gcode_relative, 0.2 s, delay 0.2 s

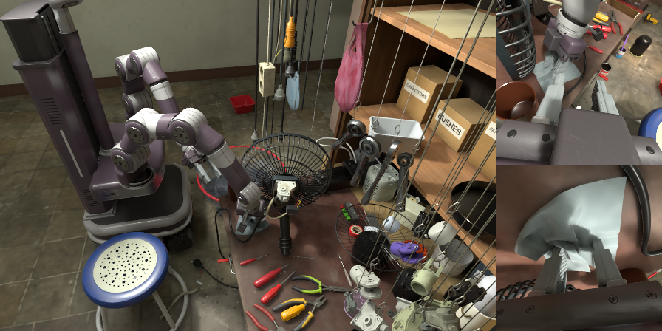R 455 -348 17, 13 35 -93, -94 34 0, 37. L 329 -263 167, 44 -78 -45, -87 -50 0, 40. Camera 280 -1108 915, 16 75 -64, 98 -20 0

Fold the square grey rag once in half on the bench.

T1 G91 G1 X0.3 Y0.1 Z0.0 A0.0 B0.0 C0.0 S30.0
